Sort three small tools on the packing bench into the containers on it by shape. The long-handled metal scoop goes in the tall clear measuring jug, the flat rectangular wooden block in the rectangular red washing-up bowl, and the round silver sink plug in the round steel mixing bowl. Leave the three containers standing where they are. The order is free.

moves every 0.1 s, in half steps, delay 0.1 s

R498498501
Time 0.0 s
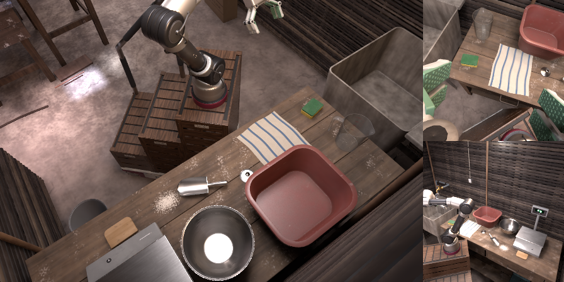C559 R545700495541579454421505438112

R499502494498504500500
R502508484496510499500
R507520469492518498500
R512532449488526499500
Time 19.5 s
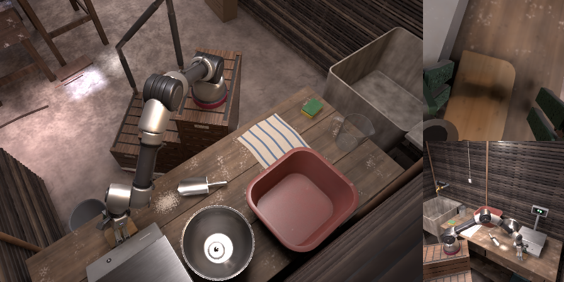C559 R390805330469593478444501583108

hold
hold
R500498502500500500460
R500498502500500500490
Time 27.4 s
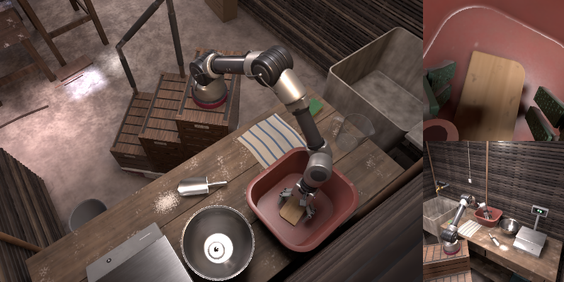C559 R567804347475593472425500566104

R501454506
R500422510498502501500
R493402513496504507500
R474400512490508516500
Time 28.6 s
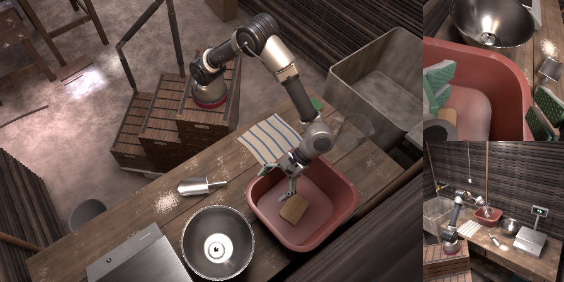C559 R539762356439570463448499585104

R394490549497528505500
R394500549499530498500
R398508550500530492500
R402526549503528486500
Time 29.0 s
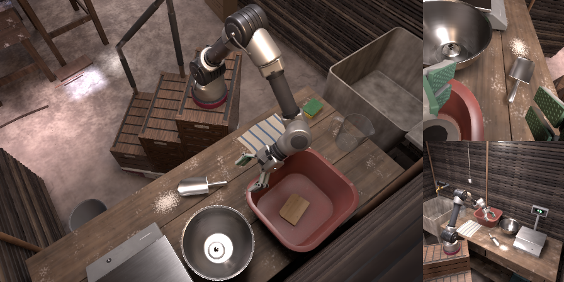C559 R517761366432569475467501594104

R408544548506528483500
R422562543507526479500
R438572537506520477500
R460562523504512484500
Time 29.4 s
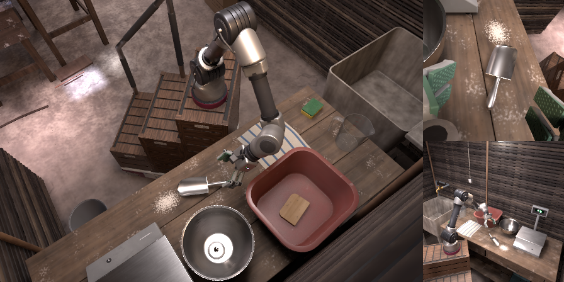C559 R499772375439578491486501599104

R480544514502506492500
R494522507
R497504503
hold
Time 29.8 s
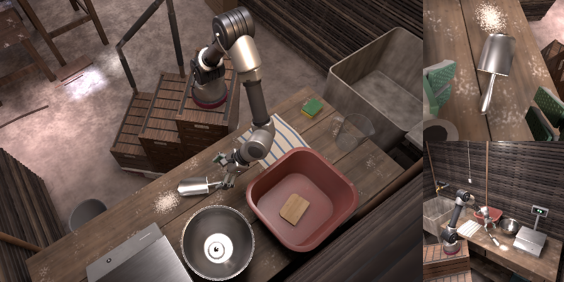C559 R495781377443582495490500600104

hold
R498510501500500498460
R496526501500500500460
R496550501500502500460
R496566499
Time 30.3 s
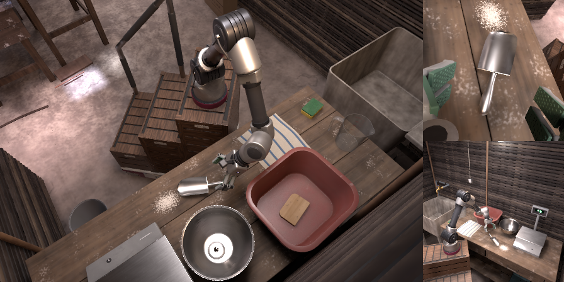C559 R494784377443582495490500600104

R494566499498500500470
R496554501
R497538503
R497524503
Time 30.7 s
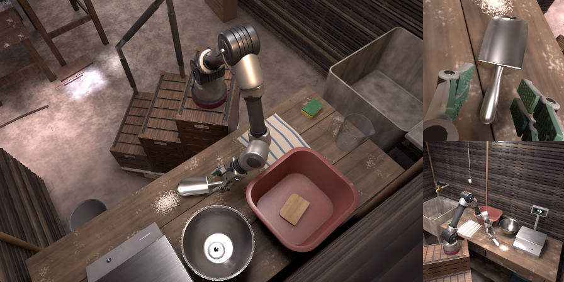C559 R494798377442582495491500600064

hold
hold
R500496502
hold
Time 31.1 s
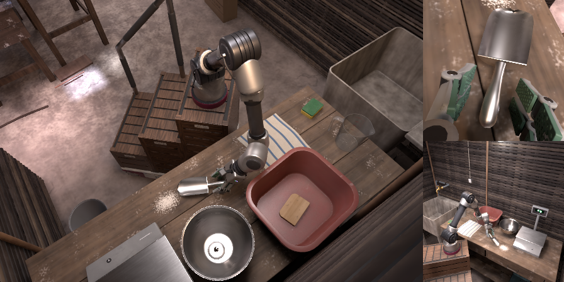C559 R493802377443582495491500600060

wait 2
R500496502500500500460
R498496501500500500460
R498498501500500500460
hold
R500496502500500500460
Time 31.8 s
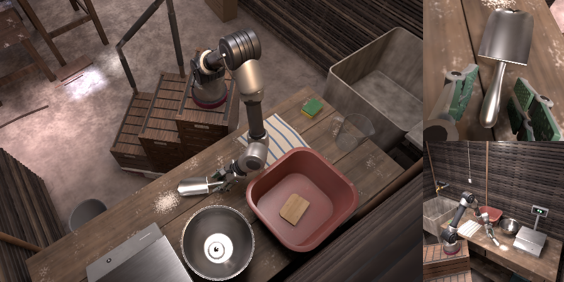C559 R493802377443582495491500600044

R500496502500500500478
hold
hold
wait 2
R500478502
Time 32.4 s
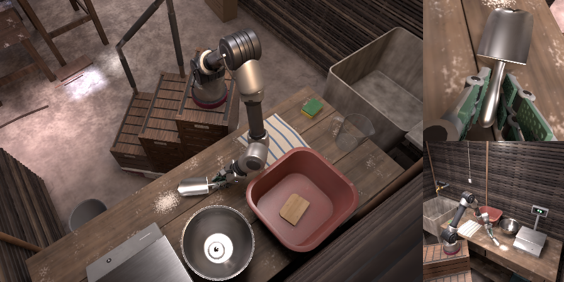C559 R494802377443582495491500600021

R501454504496500499500
R509428514489502495500
R517412525479502493500
R527416533471504491500
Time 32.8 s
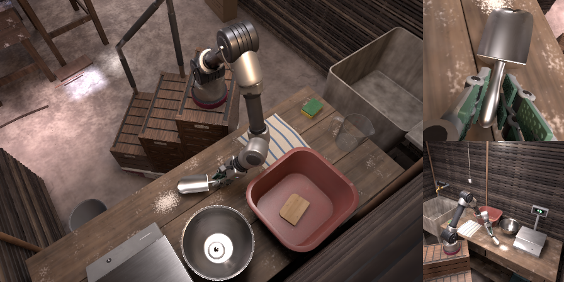C559 R495793378444583492492504600021

R536430537468504488500
R546442538467504484500
R558446534468506480500
R573446523468506480500
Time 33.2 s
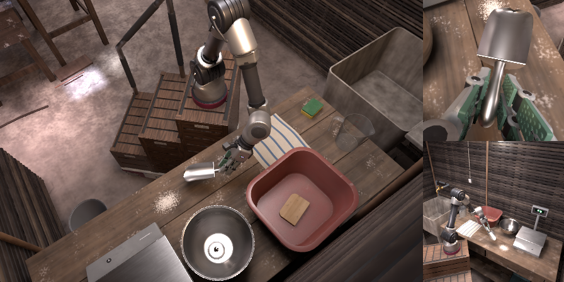C559 R502778385452583474496528596021

R585446514470506480500
R595446508472506479500
R598448503474506479500
R598448501476506480500
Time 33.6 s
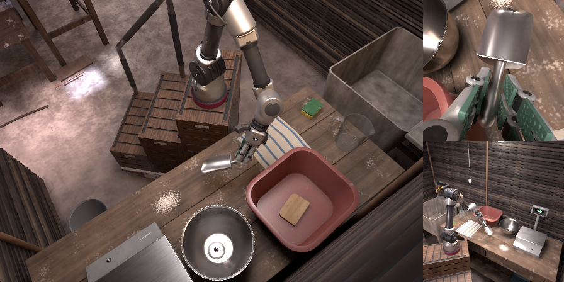C559 R520767389462582456506549587021

R600448503476506478500
R599444507479506476500
R599442509479506476500
R596440513479506475500
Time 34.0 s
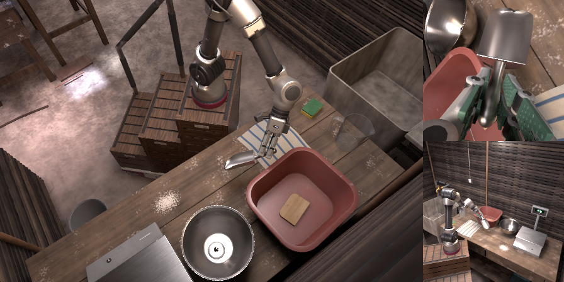C559 R542756389473578444519561577021

R592438518481506475500
R589436525484508473500
R587434531484508473500
R584434536486510474500
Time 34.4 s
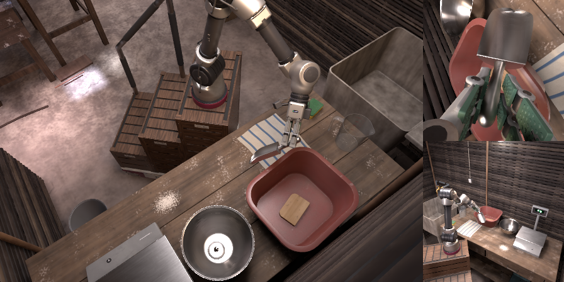C559 R562744393484574435535566566021

R583434540488512472500
R584438545491512469500
R585444547493510468500
R588454544494510466500
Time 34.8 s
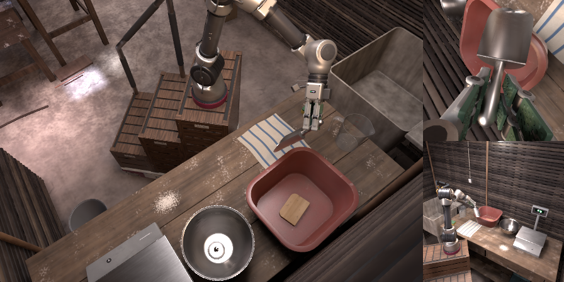C559 R581730402493570429554562556021

R593462543494512464500
R593470541494510464500
R592476538496510464500
R592480536499510463500
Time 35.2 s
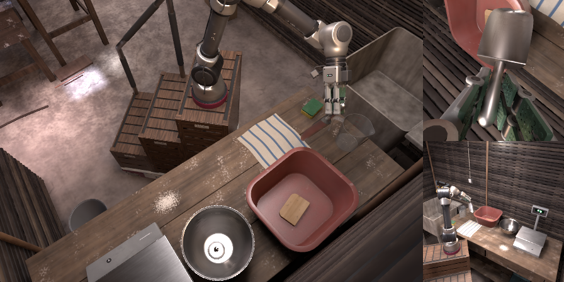C559 R601722411505567426573548549021

R592484536499508463500
R590486536499508463500
R590488536499508461500
R588492535499508461500
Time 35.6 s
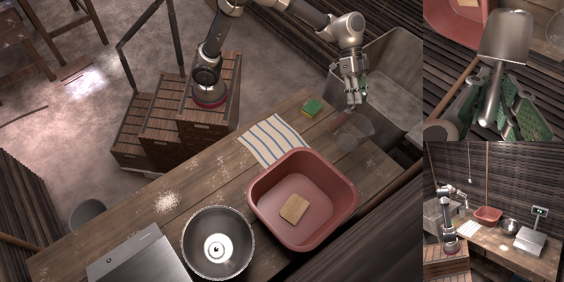C559 R621719419517564425587526542021

R582498534500508465500
R562510525500506473500
R538518515500502484500
R515512508500500492500
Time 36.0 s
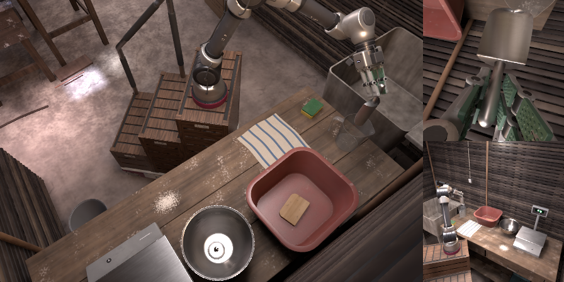C559 R638719426528558424593503536021

R503504503
hold
hold
hold
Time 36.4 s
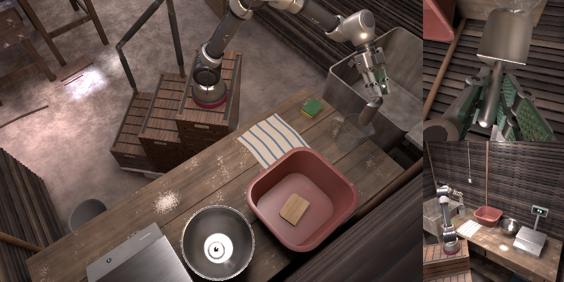C559 R640721427530557424593500536021

hold
hold
R496496499
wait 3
R498510501
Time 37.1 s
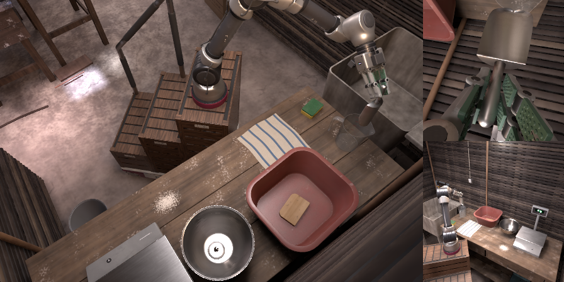C559 R640721426530557424593500536021

R500528502
R500552502
R500572502
R498586501
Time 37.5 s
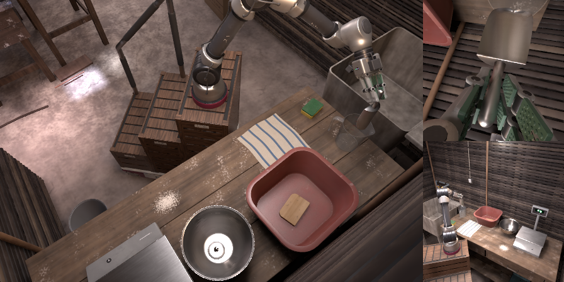C559 R640730427529557424593500536021

R497590503
R499590504
R500588502
R500574502
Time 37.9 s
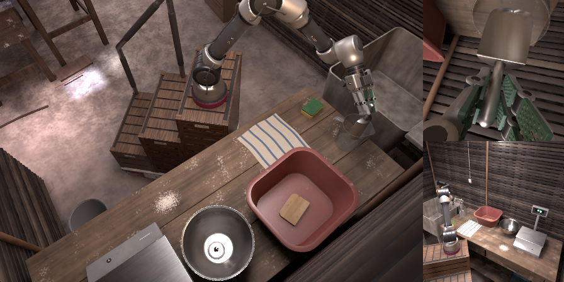C559 R640750427530557423593500536021

R498558501
R498540501
R498524501
R498510501
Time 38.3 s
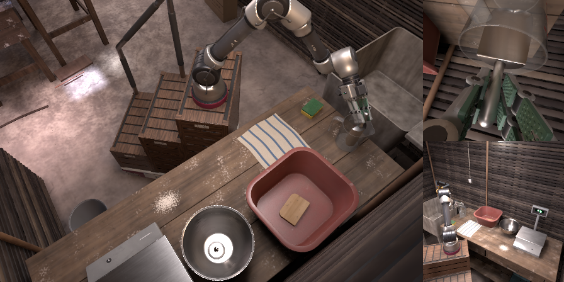C559 R640763427530557424593500536021

hold
hold
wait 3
R500494502
hold
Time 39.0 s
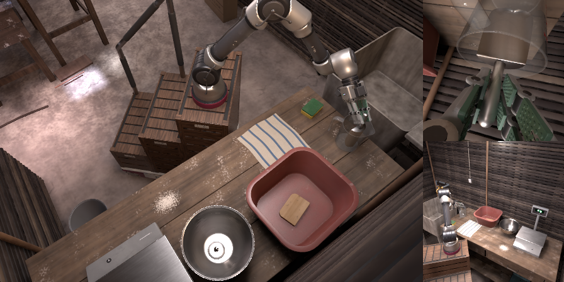C559 R640764427530558424593500536021

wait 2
R498498501500500500539
hold
R498496501
hold
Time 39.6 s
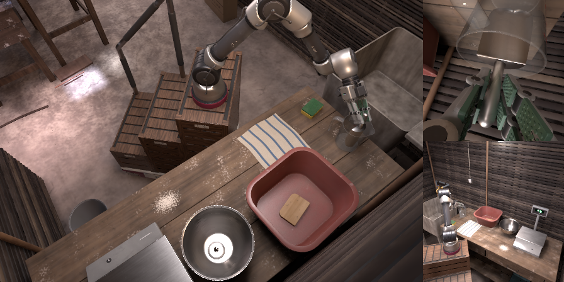C559 R640764427530558424593500536021

hold
hold
hold
hold
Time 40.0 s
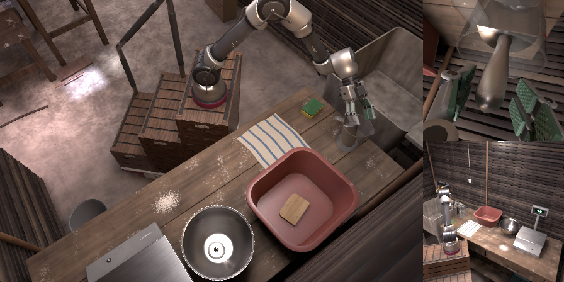C559 R640763427530558424593500536060

hold
R496482509500500500540
R490466516500500500540
R477442525500500498540
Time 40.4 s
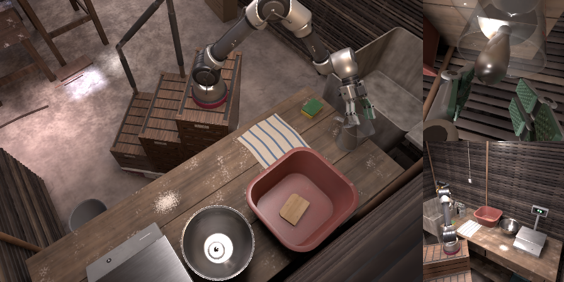C559 R640762428530558424593500536060

R465424533500500500540
R453414534500500500534
R442418529
R431426521
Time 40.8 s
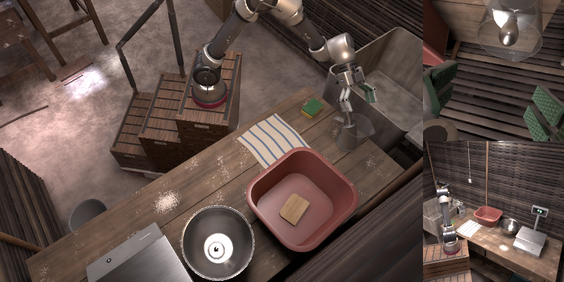C559 R633748434530557424593499536100

R428436516
R440456508
R458472502
R477486501
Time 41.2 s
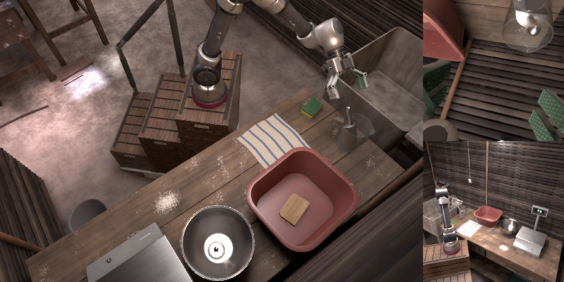C559 R619735437531557424593499537112

hold
hold
hold
hold
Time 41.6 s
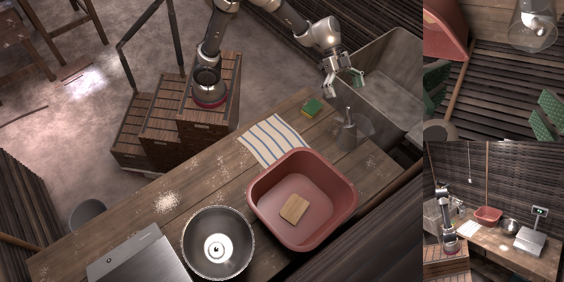C559 R617734437530558424593499536112

hold
hold
hold
hold
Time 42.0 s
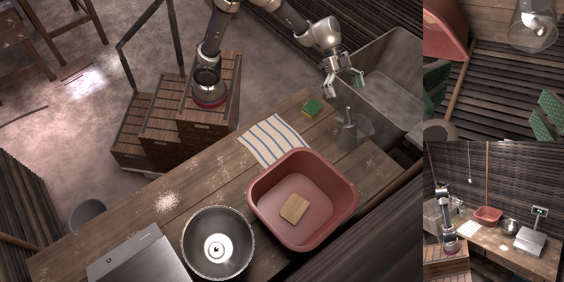C559 R617734437530558424593499536112

hold
hold
hold
hold
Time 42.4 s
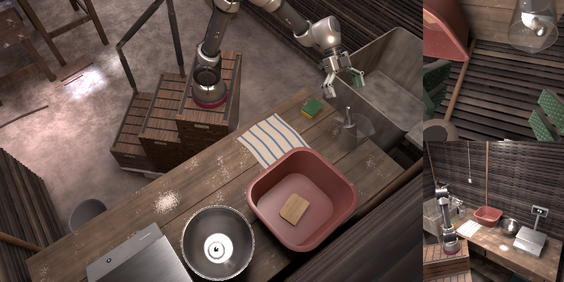C559 R617734437530558424593499536112

done
